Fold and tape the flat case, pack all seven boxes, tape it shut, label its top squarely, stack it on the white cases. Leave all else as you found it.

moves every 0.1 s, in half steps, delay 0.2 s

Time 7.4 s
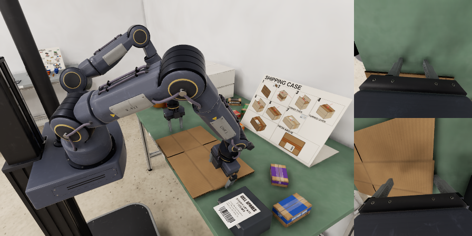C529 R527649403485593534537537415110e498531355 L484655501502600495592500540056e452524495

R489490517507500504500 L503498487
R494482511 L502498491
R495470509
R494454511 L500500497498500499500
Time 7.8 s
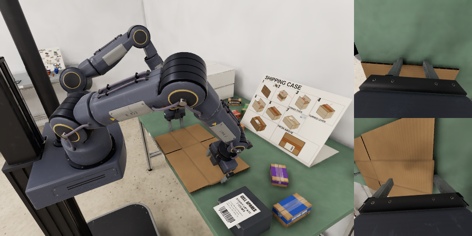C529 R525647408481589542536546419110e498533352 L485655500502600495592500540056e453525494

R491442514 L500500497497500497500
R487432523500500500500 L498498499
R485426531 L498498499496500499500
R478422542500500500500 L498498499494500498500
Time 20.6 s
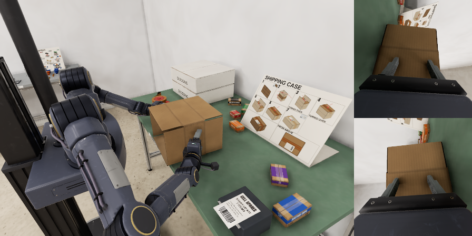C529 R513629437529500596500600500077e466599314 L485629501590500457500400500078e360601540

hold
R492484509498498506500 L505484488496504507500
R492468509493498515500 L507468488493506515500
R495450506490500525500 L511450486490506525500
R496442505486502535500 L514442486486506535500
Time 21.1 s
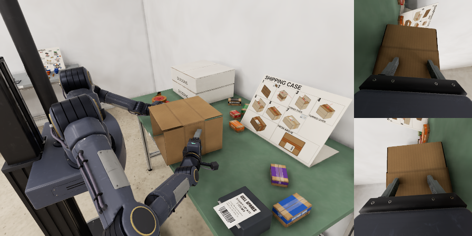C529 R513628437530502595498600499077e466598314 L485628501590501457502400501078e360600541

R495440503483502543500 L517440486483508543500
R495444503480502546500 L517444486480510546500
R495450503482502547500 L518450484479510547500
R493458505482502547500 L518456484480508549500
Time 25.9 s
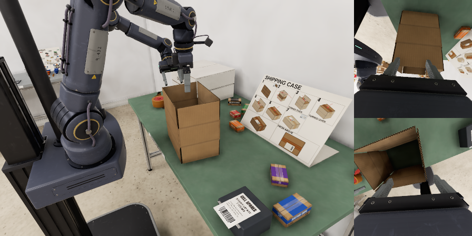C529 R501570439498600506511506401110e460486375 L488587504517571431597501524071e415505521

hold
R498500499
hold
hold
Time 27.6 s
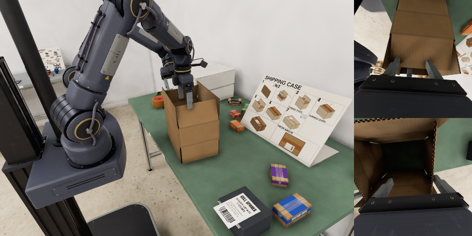C529 R500591451500600499527499404110e470493391 L492592487519571432596500527071e418503517

R490534528 L506538474
R491538524 L504540483
R492540519 L501538493
R493542512 L497534500
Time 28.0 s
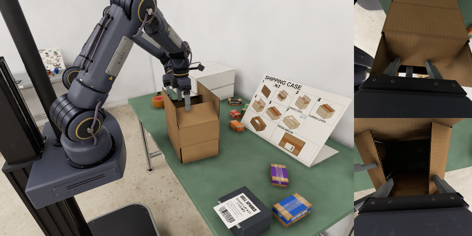C529 R498597458500600499527499404110e472496398 L494599480519571432596500527071e423506517

R495538506 L495524506
R497530500 L495514506
R498522499 L496508505502498501500
R498514496 L499500504502498501469e499504504
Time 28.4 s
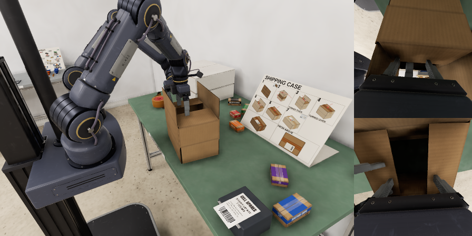C529 R497605462500600499528499404110e474500403 L494605479519570431596500527071e426510518

L500480510e492494501
L504452517e485482493
R498502496 L514424524e482474488
L527408530496500499500
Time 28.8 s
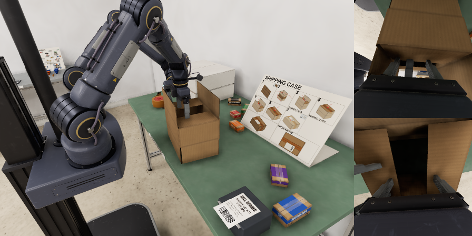C529 R497608462500600499528499404110e475501404 L494605480519571432596500527071e425510519

L554414529468500492500
L581430528439500483500
R500504497 L598448532421500476500
L597458531422500475500
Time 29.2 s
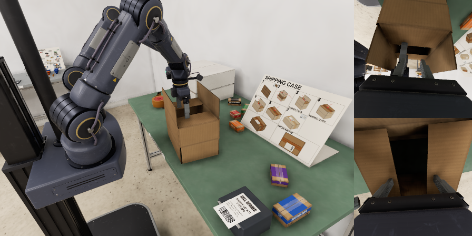C529 R496608462500600500528500404110e475501404 L503586486522559422596501528040e425514523

L567484522444500483500
L531508510475498492500
L510512500490498497500
hold
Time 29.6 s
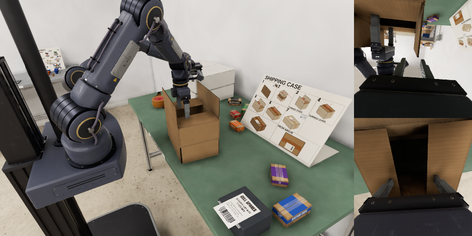C529 R497608462500600499528499404110e475501404 L519579492526518405596500526040e435536529

hold
hold
hold
hold
L498498496
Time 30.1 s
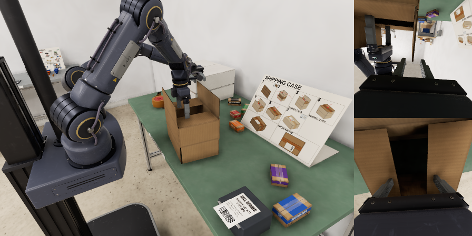C529 R497608462500600500528500404110e475501404 L521581492527514405596500527040e436540529

hold
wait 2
L500520497
L500540497
L498550499
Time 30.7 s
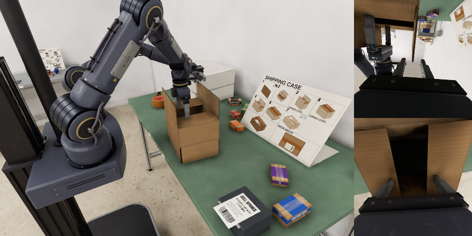C529 R497608462500600500528500404110e475501404 L521581492527514405596500527040e436540529

L498542499
L498526496
hold
hold
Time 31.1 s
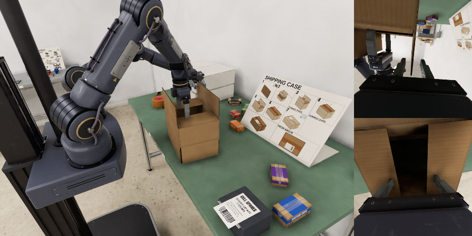C529 R497608462500600500528500404110e475501404 L521590492527514405596500527040e438546529

L498498499500500500461
hold
hold
hold
hold
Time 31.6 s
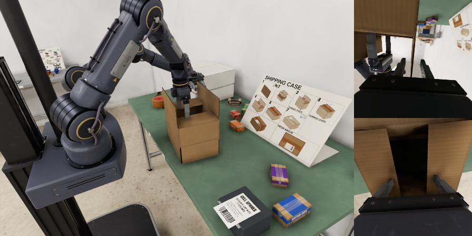C529 R497608462500600500528500404110e475501404 L521592492527514405596500527033e438547529

hold
hold
hold
L493498496506500484500
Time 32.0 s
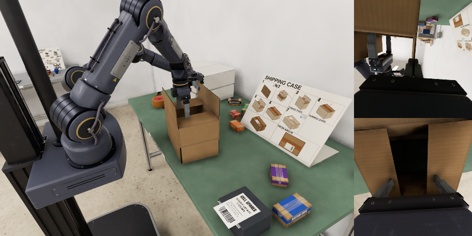C529 R497608462500600500528500404110e475501404 L520592492526514405596501527003e438547529

L482500493511498468500
L474504491516498449500
L466508490521498434500
L463516488524498424500
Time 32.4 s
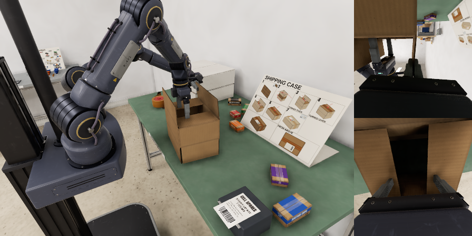C529 R497608462500600500528500404110e475501404 L518592491529513405595484527003e436545531

L463524488525498417500
L468530489525498419500
L474532491524498424500
L479534493523498428500
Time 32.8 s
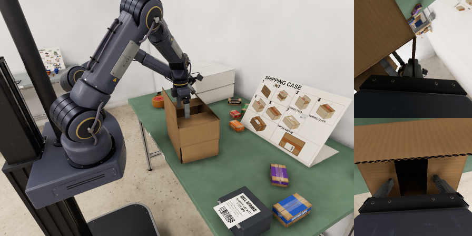C529 R497608462500600500528500404110e475501404 L510595489535510407572433520003e426544538

R498498496 L485530496520498438500
R492478494 L493522496513498456500
R485450493500502500500 L497514497509498471500
R474418494501502496500 L497508497504500485500
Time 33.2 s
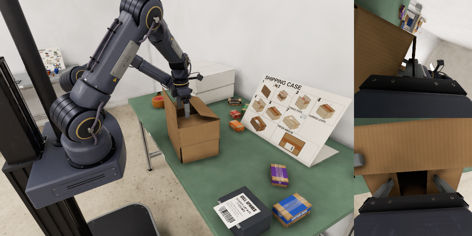C529 R497607462500600500528500404110e475501404 L506602488539505408531405509003e420552543

R463394495503500490500 L497502497502500494500
R446394497507500479500
R431412495507500472500 L498500499
R422466488505500481500
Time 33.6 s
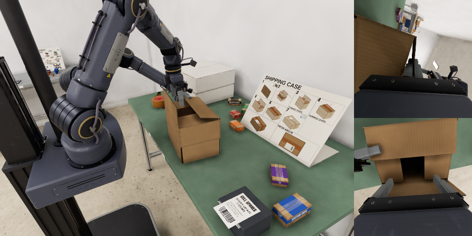C529 R490590461506600501527500404110e467493398 L506603488540503408523403506003e419555544

R429518483
R465544489
R498544499
R527528504
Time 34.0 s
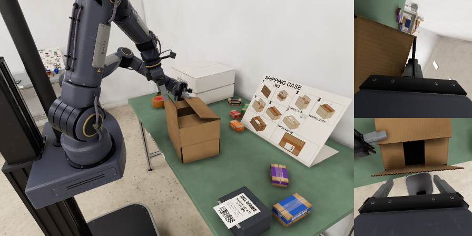C529 R476585459517598505527500404110e454484392 L506603488540503408523403506003e419556544

R540512508
R546504510
R551510514e531520515
R555522515e535526521
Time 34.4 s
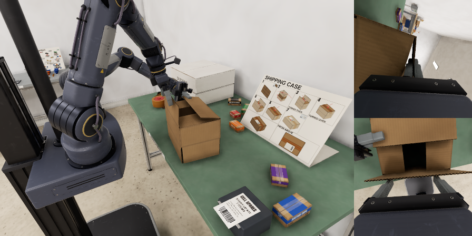C529 R482591461516599504527500404110e457487396 L506603488540503409523403506003e419555544

R557534513e534528528
R548542511e530528533
R538548508e526528532
R526544503e521524528
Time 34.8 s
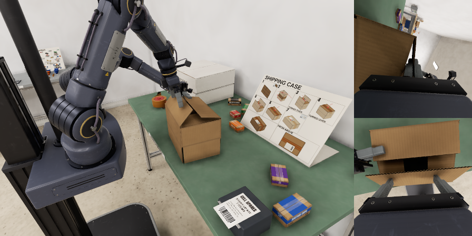C529 R492596464515599504528500404110e464491400 L507603488541503409523403506003e419556544

R516538500e515520523
R508528499e509514518
R504518498e505510512
R503508497
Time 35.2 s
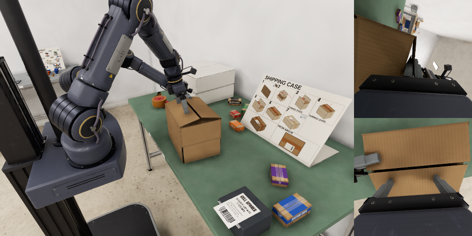C529 R497605465516599505528500404110e468496405 L507603488541503409522403506003e419555544

R501498496 L495496496499502504500
R494476495 L501484498491502529500
R485454493 L508468499483502558500
R471442489 L514464501478502570500
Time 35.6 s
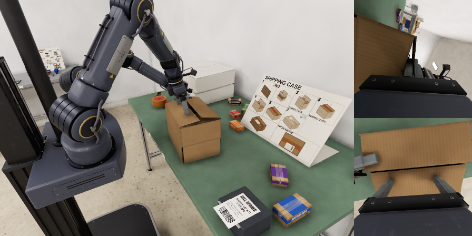C529 R497605465516599505527500404110e469497405 L507603488541504409526404508003e419555544

R457436486 L517468501481502564534
R440422482 L514478501486500548500
R433414478 L510486500493500531500
R453442485 L504492501496500515500
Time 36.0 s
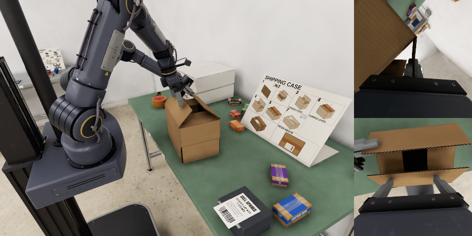C529 R488590463516599505527500404110e460489397 L510596489536510407570431520003e425545539

L501498498
hold
R500500497 L500498497
hold
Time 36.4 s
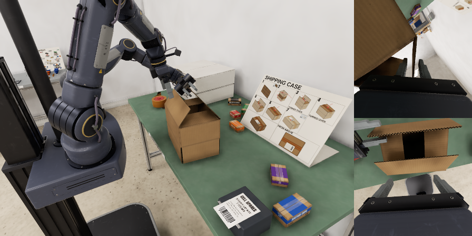C529 R482582461516599504527500404110e456485392 L511595489535511407574436521036e426544538

hold
R498498499
hold
hold
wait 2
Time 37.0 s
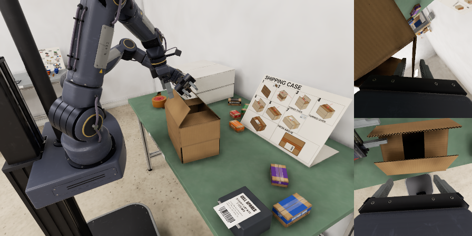C529 R482582461516599504527500404110e456485392 L511595489535511407574436521037e426544538

hold
R498500496
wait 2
R500498497
hold
R500480497
R498444499
R498418499 L494492498
R497412497 L485484496
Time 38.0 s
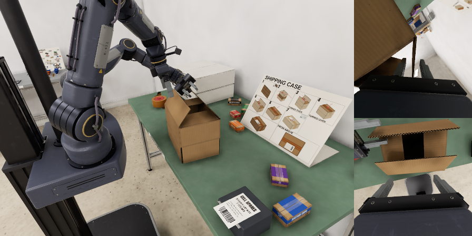C529 R482577461516599504527500404110e455485390 L511595489535511407574436521037e426544538

R497432497 L477470494
R498468499 L471458491
L471444494
L478428498
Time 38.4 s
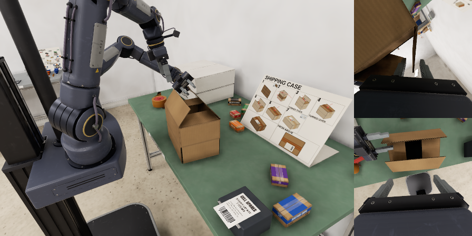C529 R482564461516599505527500404110e453483386 L508591488536511407574436521037e424541538

L486426501
L492442501
L496464499
L498482499
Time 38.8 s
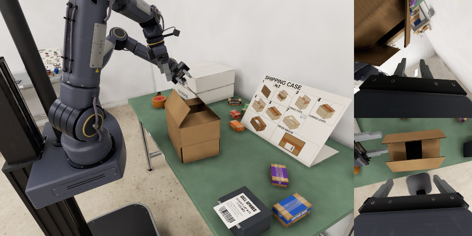C529 R482564461516599504527500404110e453483386 L504577489536511407574436521037e417530538

hold
hold
R484514510502504504460 L478498511509500502500
R466532526504508511460 L453496526520500504500
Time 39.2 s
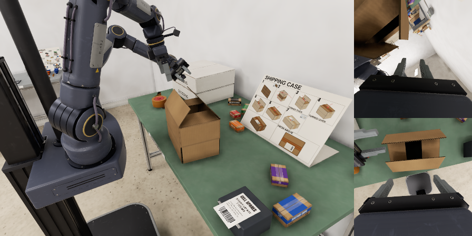C529 R482564461516599504527500404110e453483386 L504574489535511407574436521037e416527537

R444550542505512519460 L427492544531500507500
R434564555507516524500 L410492555539502509500
R426572561507518526460 L402490562542504512500
R426570561505518528470 L401490561542504512500
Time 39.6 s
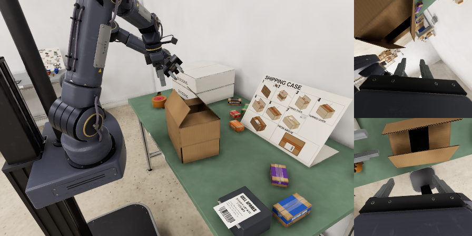C529 R474572468507600506520504402097e454484391 L493573496535527410576436510037e409518536

R426570561504518529500 L399490562544504513500
R426572561503518528500e528544570 L397490565544504513500
R429570561504518527500 L401488563542504512500
R428570562503518528500 L400488565542506512500
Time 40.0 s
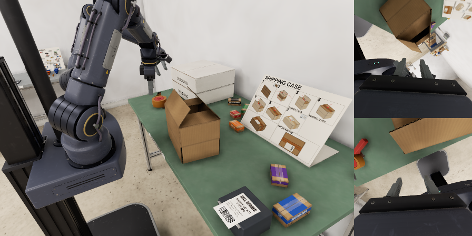C529 R458588482487599509505510401060e458491406 L472571510530557423581443489037e394501527

R426568561501518530500 L400488565543506514500
R428566559500518528500 L400488565543506514500
R430566559500516528500 L401486566543506514500
R425570563500516528500 L397484568543506514500
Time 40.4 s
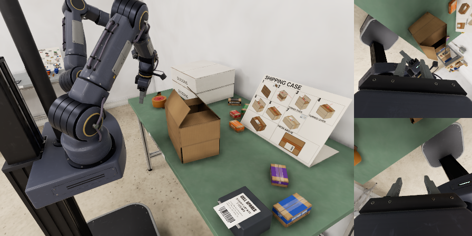C529 R443603495469594512489509401060e463502421 L451569525522580444585456471037e382491515

R428568562498516527500 L400484568541506516500
R430564559498516527500 L400484568541506516500
R445552548497514523500 L399482569541506516500
R459538534498510519500 L400482568541508516500
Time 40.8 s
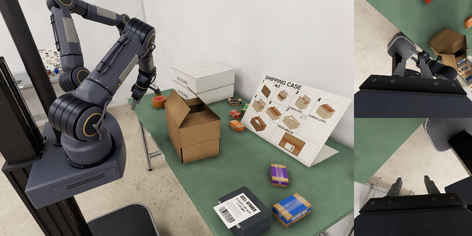C529 R426619511450585516475503403060e465523439 L427566542510596474587479456037e372484501

R479518516 L419484555534506512500
L442488535524504509500
R498498499 L469492519513502506500
L488496505
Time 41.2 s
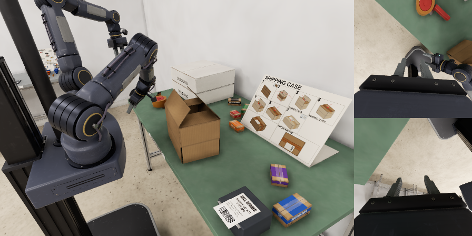C529 R421625516444581517471499404060e465531443 L411563554502600496586497450037e369482493

hold
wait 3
L501498496
hold
hold
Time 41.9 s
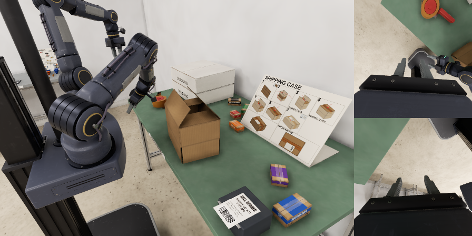C529 R421625516444581517471500404060e465531443 L408562555500600500586500449037e368481491

L500500497
hold
L500498497
B500502498
B500508492
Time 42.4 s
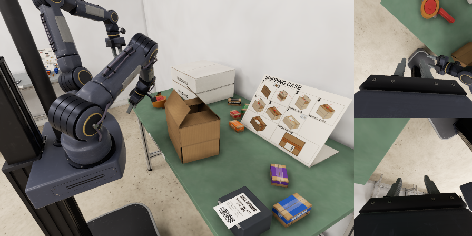C529 R421625516444581517471500404060e465531443 L408562555500600500586500449037e368481492

B500517484
B500527475
B501536468
B501544460
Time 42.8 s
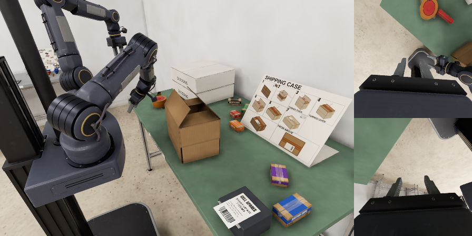C529 R422625518444581518468500405060e464531445 L411562557500600500585500447037e368481495

B501550454
B502556449
B503562443
B503567439
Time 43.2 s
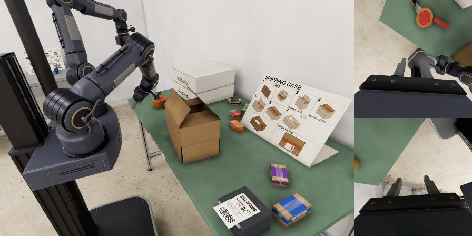C529 R426625530447581524458500409060e460531453 L420562571500600500578500438037e371481514

B503569436
B503570436
B503570436
B503570436
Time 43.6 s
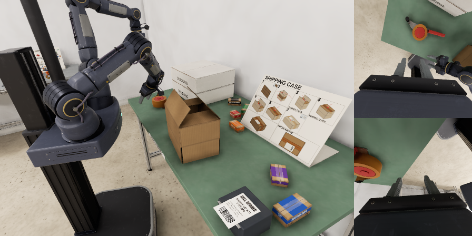C529 R437625548452581534442500418060e456531466 L437562590500600500566500425037e379481542

B503567438
B503561443
B503559446
B502552453
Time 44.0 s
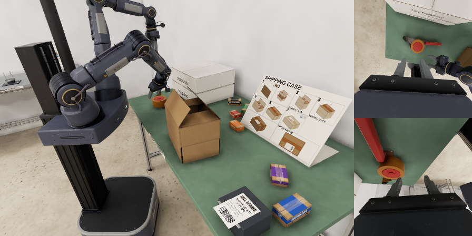C529 R451625565459581542428499431060e454531480 L459563606500600500551500414037e393481569

B501545459
R497498497 B501537466
B500530472
B500520481
